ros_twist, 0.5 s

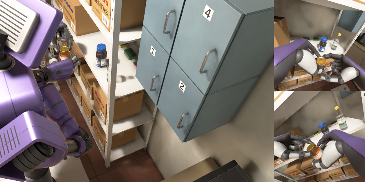R 403 458 79, 32 87 -38, 94 -35 0, 90, tips 26 24 218, 41 140 219, 11 140 219, -17 71 116, -37 69 105. L 411 489 134, 2 -69 -72, -100 -1 -1, 31, tips 26 -43 218, 27 -123 219, 11 -79 110, -17 -75 98, -39 -73 89. Camera 72 -918 1320, 39 55 -74, 88 -47 11

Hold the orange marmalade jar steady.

right_twist: {linear: {x: 0.008, y: 0.021, z: -0.009}, angular: {x: 0.00, y: 0.00, z: 0.00}}
right_gripper: {position: 0.090}
right_thumb: {thumb_x: 0.000, thumb_y: 0.000, thumb_z: 0.000}
right_index: {index_x: 0.000, index_y: 0.000, index_z: 0.000}
right_middle: {middle_x: 0.000, middle_y: 0.000, middle_z: 0.000}
right_ring: {ring_x: 0.000, ring_y: 0.000, ring_z: 0.000}
right_little: {little_x: 0.000, little_y: 0.000, little_z: 0.000}
left_twist: {linear: {x: 0.000, y: 0.000, z: 0.000}, angular: {x: 0.00, y: 0.00, z: 0.00}}
left_gripper: {position: 0.016}
left_thumb: {thumb_x: 0.000, thumb_y: 0.000, thumb_z: 0.000}
left_index: {index_x: 0.000, index_y: 0.000, index_z: 0.000}
left_middle: {middle_x: 0.000, middle_y: 0.000, middle_z: 0.000}
left_ring: {ring_x: 0.000, ring_y: 0.000, ring_z: 0.000}
left_little: {little_x: 0.000, little_y: 0.000, little_z: 0.000}
